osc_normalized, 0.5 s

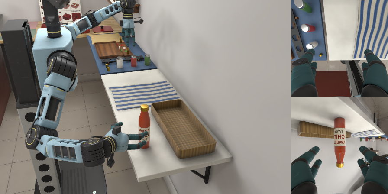R 295 -492 131, 68 66 -31, -69 72 0, 94, tips 19 -55 131, 19 55 131, -19 55 131, -19 -54 131. L 447 236 244, 0 0 -100, 0 -100 0, 112, tips 19 66 131, 19 -66 131, -19 -66 131, -19 66 131. Base. Camera 131 -1238 730, 24 83 -50, 96 -27 1

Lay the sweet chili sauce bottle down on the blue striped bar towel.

[0.273, 0.277, -0.133, 0.000, 0.000, 0.000, -0.27, 0.000, 0.065, 0.001, 0.000, -0.068, 0.001, 0.000, -0.065, 0.002, 0.000, 0.077, 0.000, 0.000, 0.000, 0.000, 0.000, 0.000, 0.000, -1.00, 0.000, 0.000, 0.000, 0.000, 0.000, 0.000, 0.000, 0.000, 0.000, 0.000, 0.000, 0.000, 0.000, 0.000, 0.000]
